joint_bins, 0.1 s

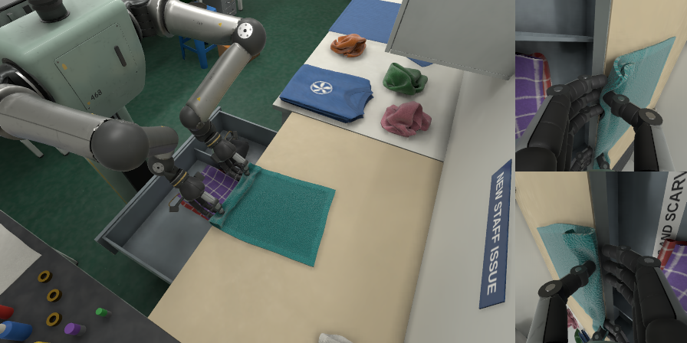R joints 94 -4 -138 120 -78 -59 48, 475 -67 788, 73 3 -68, -68 2 -73, 9, tips 0 -17 145, 23 10 146, 0 11 146, -23 11 146. L joints 89 13 -129 124 -76 -64 30, 477 104 789, 70 -2 -71, 71 2 70, 2, tips 0 11 142, 23 -1 143, 0 -9 145, -23 -2 143. Torso joints 693. Base. Camera 832 -357 1592, -32 49 -81, 87 49 -4

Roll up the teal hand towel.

128 128 128 128 128 128 128 0 128 128 128 128 127 128 128 127 128 128 128 128 128 128 128 128 128 128 128 0 128 128 128 128 128 128 128 129 128 128 129 128 128 128 128 128
